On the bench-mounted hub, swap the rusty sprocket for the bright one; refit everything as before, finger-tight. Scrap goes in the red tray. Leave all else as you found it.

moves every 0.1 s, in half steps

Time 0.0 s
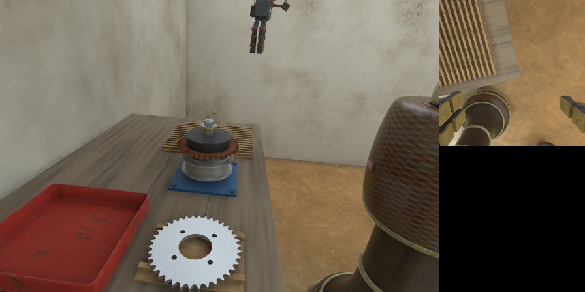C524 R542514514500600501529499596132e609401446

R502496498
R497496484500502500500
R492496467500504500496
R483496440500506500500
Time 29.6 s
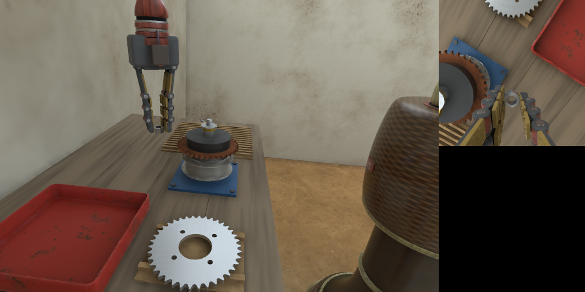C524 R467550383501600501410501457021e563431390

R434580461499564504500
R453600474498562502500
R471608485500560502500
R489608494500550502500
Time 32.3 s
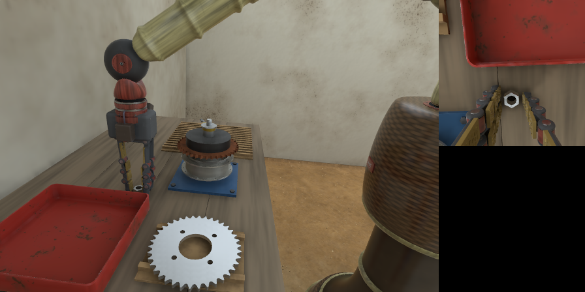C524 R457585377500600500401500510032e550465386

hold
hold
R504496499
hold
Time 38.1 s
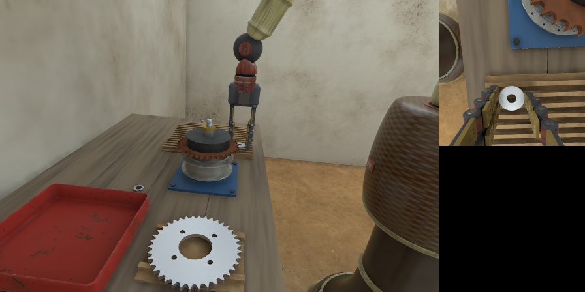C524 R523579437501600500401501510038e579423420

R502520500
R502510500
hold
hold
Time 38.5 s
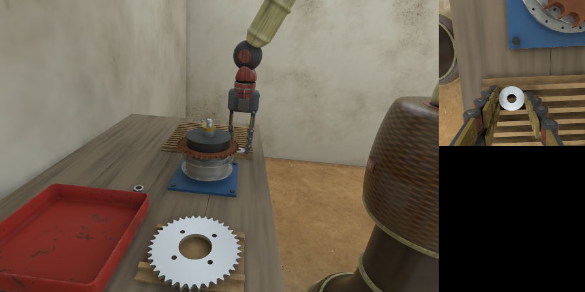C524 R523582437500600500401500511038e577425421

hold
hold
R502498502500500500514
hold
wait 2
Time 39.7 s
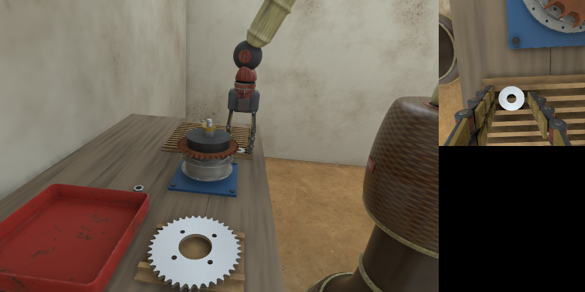C524 R523582437500600500401500511052e577425421

hold
hold
R502480500
R502460500500498500500
R500428500500492500500
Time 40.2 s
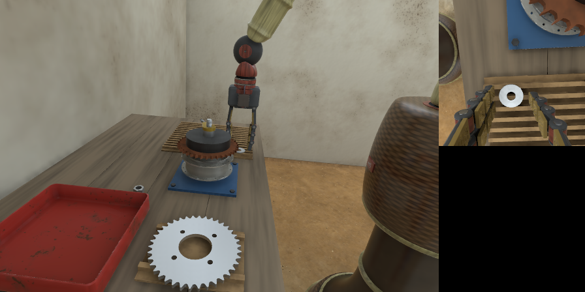C524 R522578437500600500400500510052e579423420

R500410498500486500497
R492394489500480500500
R486392476500478500500
R475400460498476500500
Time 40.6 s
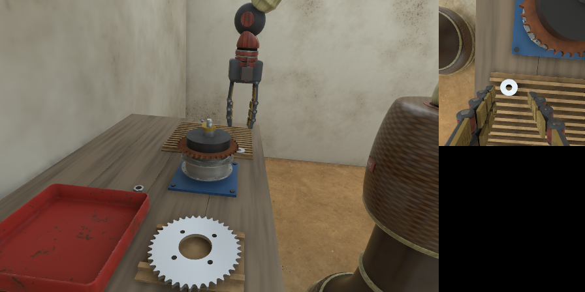C524 R521558434500600501400500496049e587411416

R462412444498476498500
R453430429500476498500
R445444418500476500500
R444458412498478500500
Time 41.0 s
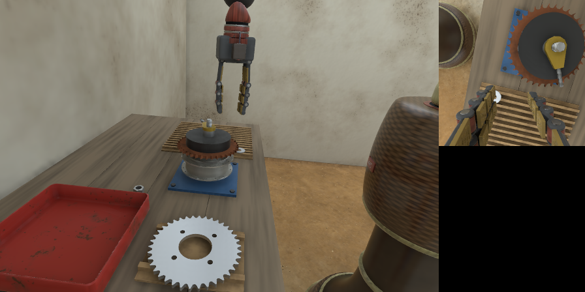C524 R510545419500600501402500480049e589406408

R442462411498480500497
R444470410498480500500
R447482416498478500500
R463514441498482500500
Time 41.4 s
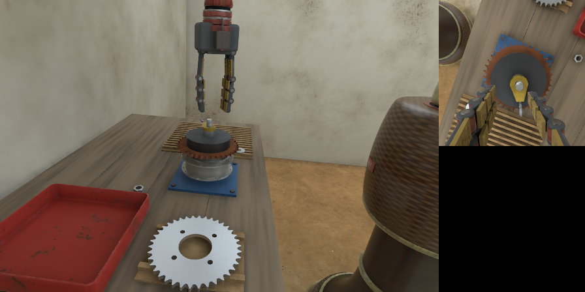C524 R499540401501600500406501466049e584408400

R483546473498488500500
R499554496
R502540502498498502500
R504520501
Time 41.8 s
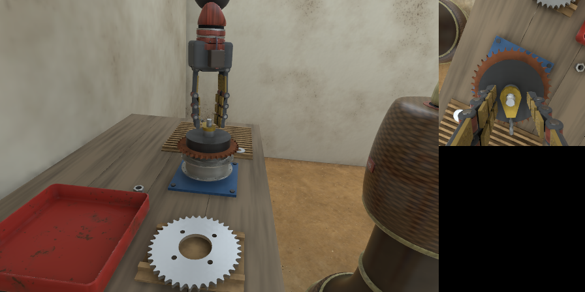C524 R497550400501600500407501462046e579414398

R506510501
hold
hold
hold
R500498502500500500480
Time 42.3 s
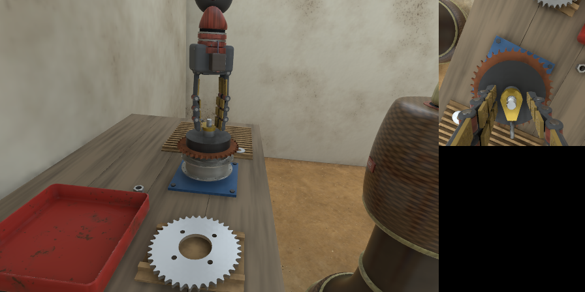C524 R497551399500600500407500462046e578414398

hold
hold
R504496501
hold
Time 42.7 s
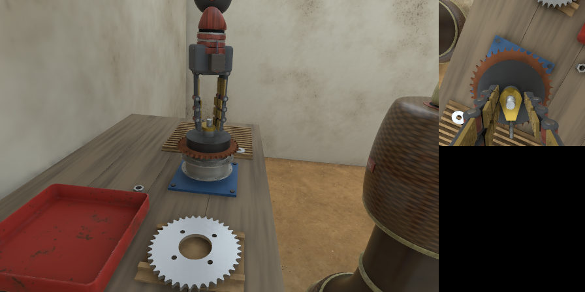C524 R497551399500600500407500462034e578415398

hold
hold
hold
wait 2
R502482500
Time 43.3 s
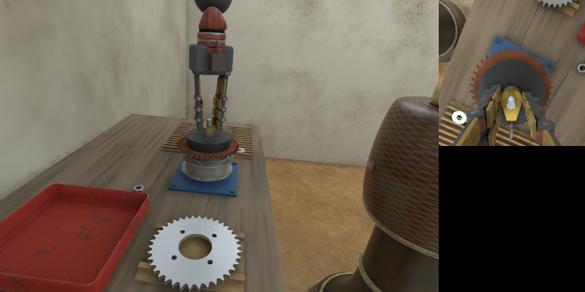C524 R497551400500600500407500462032e578415398

R502470500
R502460502
R502458502
R503450504500504500500
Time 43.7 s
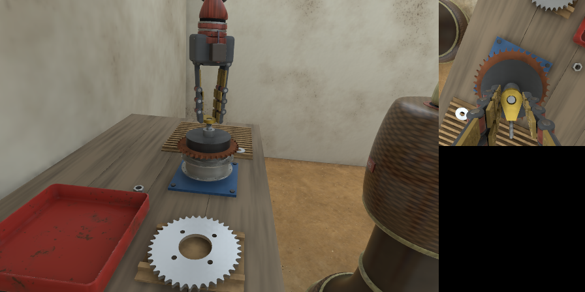C524 R497545399500600500407500462032e581411398

R504444510500508500500
R507444537500516500500
R512454569500524500500
R515492595500526500500
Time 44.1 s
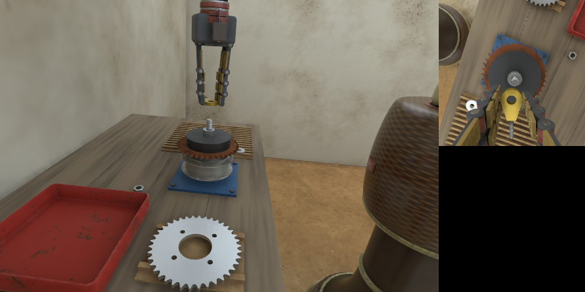C524 R498535406500600500404500472032e585407401

R516528605500522500500
R516556605500520500500
R513562599502520500500
R516574589502522500500
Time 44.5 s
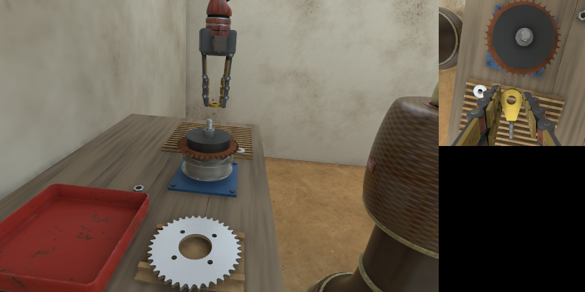C524 R501544427500600499401500487032e583411411

R514586577502522502500
R512600559502522502500
R509606541502520502500
R506608523502520502500
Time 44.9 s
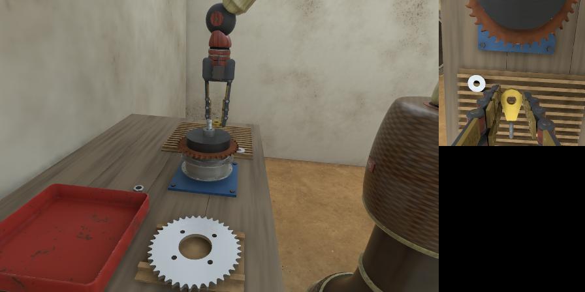C524 R503564439501600499400501502032e576422419

R504600510502518502500
R502576502
R502550500500504502500
R502524500
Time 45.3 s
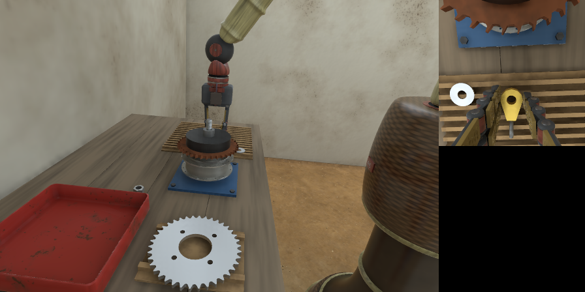C524 R503581441500600500401500510032e570433422

R504510499
R502500500
hold
hold
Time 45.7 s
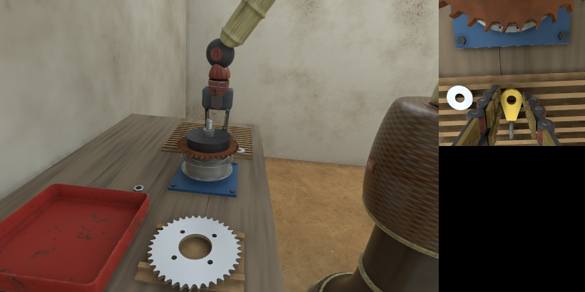C524 R503582441500600500401500510032e569434422

R502498500500500500514
hold
hold
hold
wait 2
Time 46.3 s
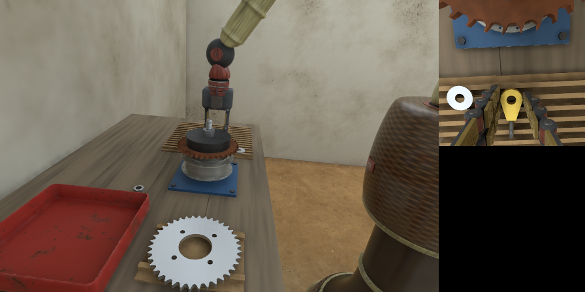C524 R503582440500600500401500510039e569434422

hold
R502498502
hold
hold
R502480502
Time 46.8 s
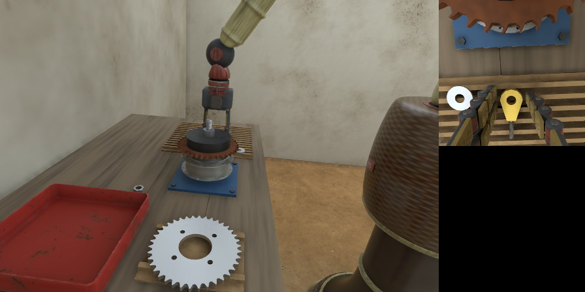C524 R503582440500600500401500510046e569434422

R502458502
R500428498
R502410489
R497396474
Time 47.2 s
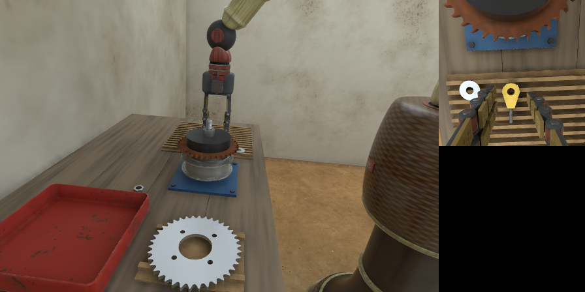C524 R503568439499600500401499511046e574426420

R497396458
R494404440
R491414426
R491428414
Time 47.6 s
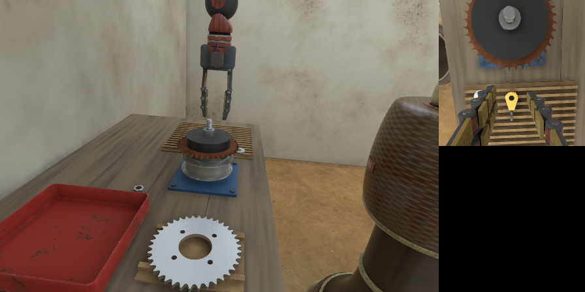C524 R501550426499600501401499511046e580414412

R490436408500500498497
R491440404498500498497
R489444404498500498497
R493478414
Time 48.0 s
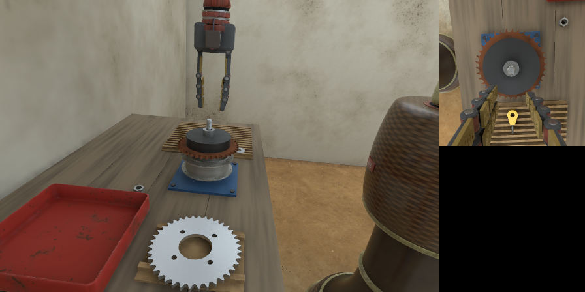C524 R498539407500600500401500511043e584409402

R493516428
R497552458
R500564486
R504558501
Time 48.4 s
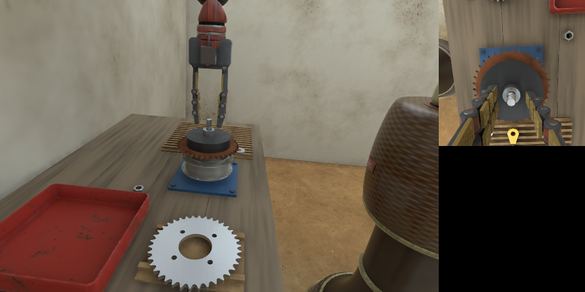C524 R497550399501600500401501511043e580413398

R505540503
R502520502
R504510501
hold
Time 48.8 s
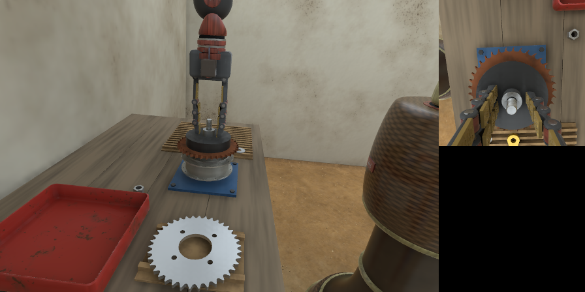C524 R497554399500600500401501511043e577416398

hold
R502496502500500502479
hold
R504496501500500500500
hold
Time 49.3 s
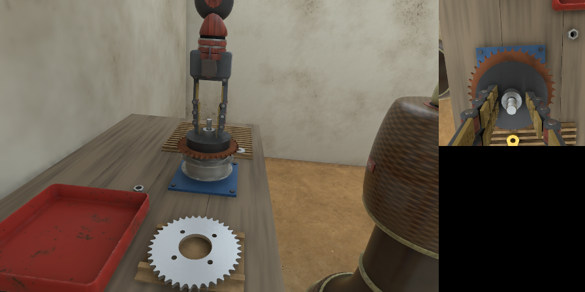C524 R498554399500600500401500511040e577416398

R502498502
hold
hold
hold
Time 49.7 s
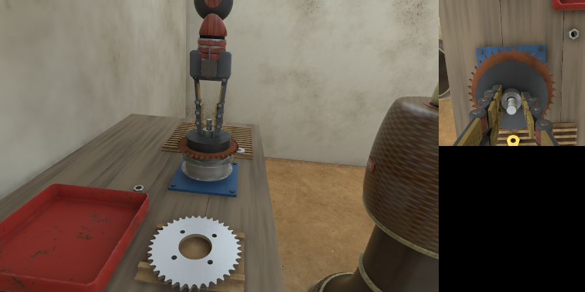C524 R497554400500600500401500511028e577416398

R502498502500500500493
R502498502500500500504
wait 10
R504484501
R504472501
R502462502
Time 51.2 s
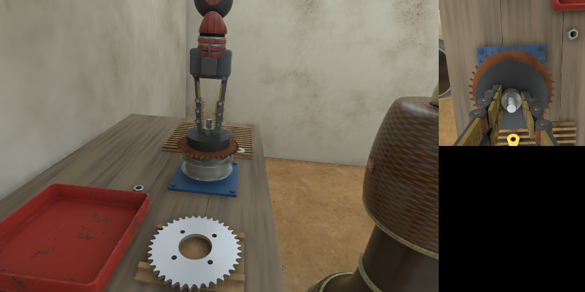C524 R497553400500600500401500511028e578415398

R502460500
R502460502
R502460502
R502462502
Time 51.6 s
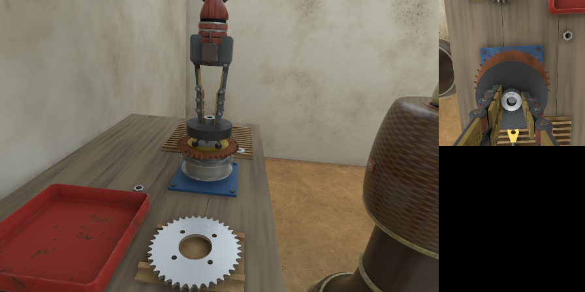C524 R498545400500600500401500511028e581412398

R502460500
R502450500500504500500
R499438506500514500500
R494440525500542500500
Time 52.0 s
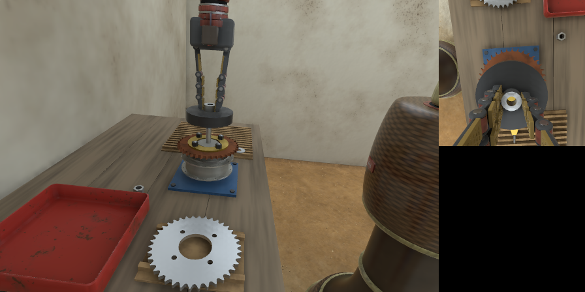C524 R497537400500600500401500515028e585408398

R487456551500570500500
R477496577500582498500
R472532592500580498500
R468552597502576500500
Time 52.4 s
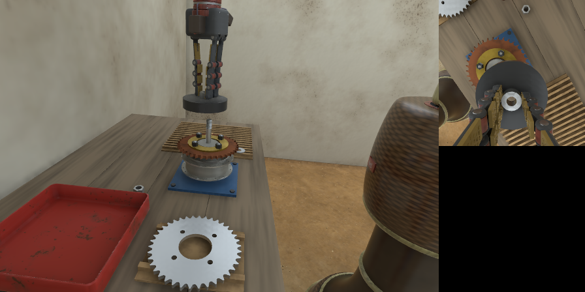C524 R493535413501600499421501561028e581410404

R470552597502574502500
R474550596502572502500
R474548596502572502500
R472550596502574502500
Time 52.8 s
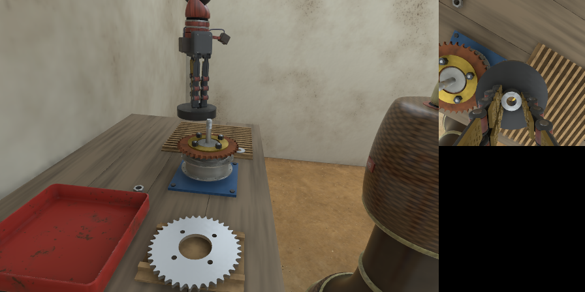C524 R487546432501600499462501592028e574420414

R470554595502576502500
R475566586502578502500
R478578573502580502500
R488586547502576502500
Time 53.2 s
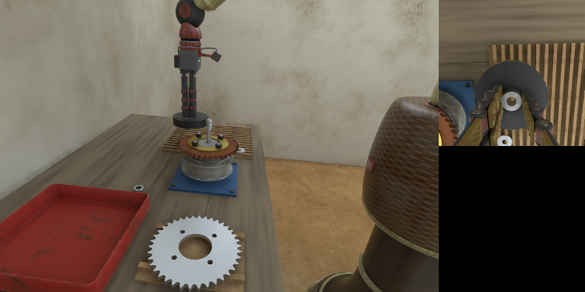C524 R481559450501600499516500599028e566434424

R495584527502566502500
R499566508502540502500
R502546502500516502500
R502522498
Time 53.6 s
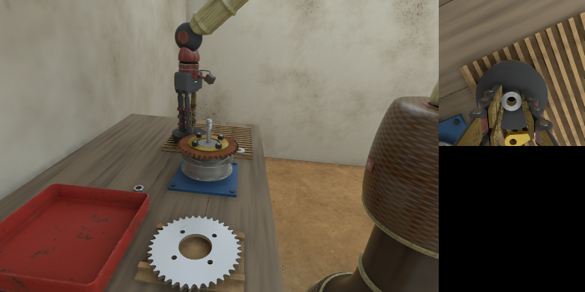C524 R479574453501600500546500589028e562444427

R504510499
hold
hold
R504500501500500500516
hold
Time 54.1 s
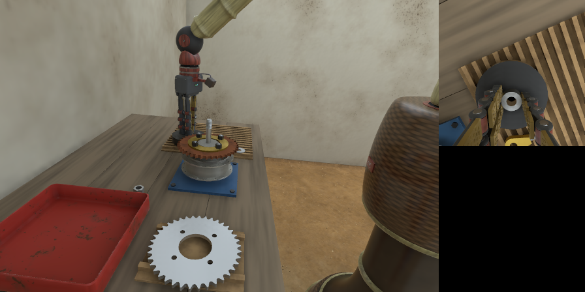C524 R480576453500600500546500589028e562445427

hold
hold
hold
R502494500
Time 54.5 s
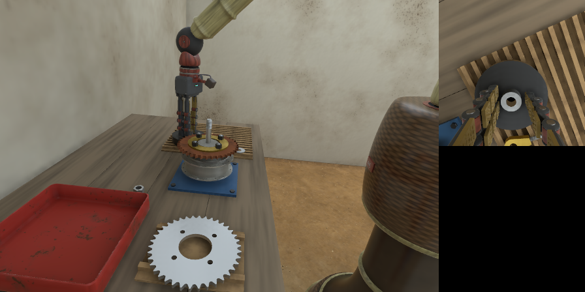C524 R480576453500600500546500589044e562445427

hold
hold
hold
hold
R502478502
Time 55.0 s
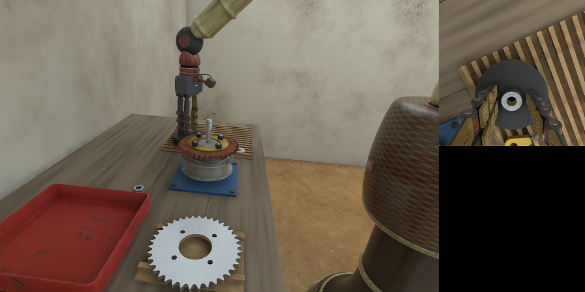C524 R480576453500600500546500589044e562445427

R504458497500504500497
R505432483500524500500
R509424460500548500500
R513426433500562500494
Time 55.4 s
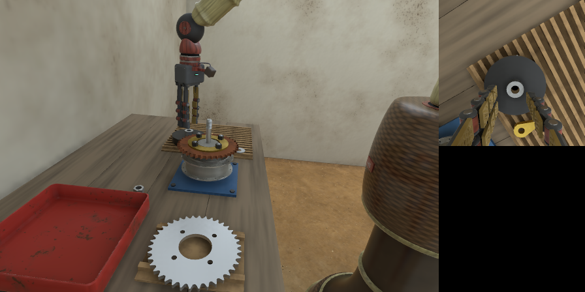C524 R480565450499600500559501581044e565437424

R517438412500568498491
R519446401500568498500
R517444400500568498497
R519444401500570498500
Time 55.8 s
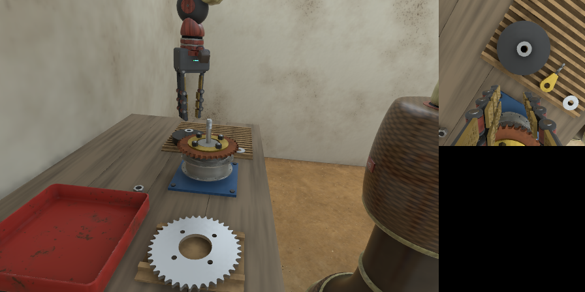C524 R483554430499600500589500545032e570426414

R519442401500570498497
R519444401498570498500
R517444402498568498497
R519446401498570498500
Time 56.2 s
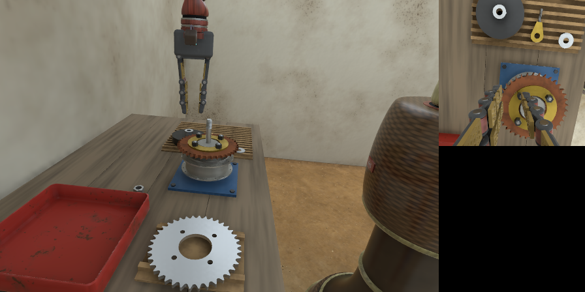C524 R487543410500600500600500498027e575417403

R518454403500572498500
R515492422500576500500
R513538447500574500500
R510568476498550498500
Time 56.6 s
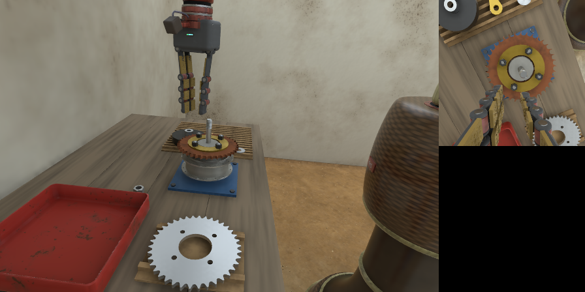C524 R489541394500600501586501449026e578414395

R503570493
R502554502498504500500
R504536501
R504514499
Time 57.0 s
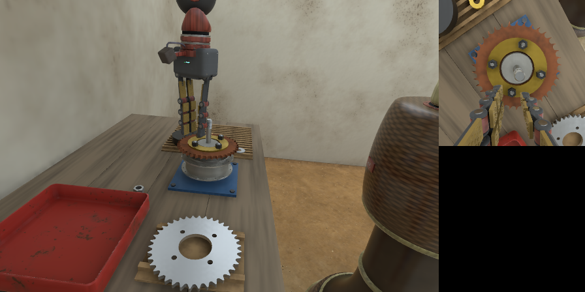C524 R489553393501600500581499441026e573420395

R504504499
hold
hold
R503506504500500500497
